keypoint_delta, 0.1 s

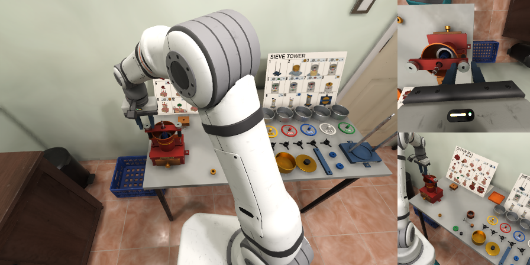R -200 523 461, 0 100 0, -99 0 -13, 33. Base. Camera 731, 0 78 63, 100 0 0

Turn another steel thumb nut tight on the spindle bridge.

R500499500479500509521500491 B500500500
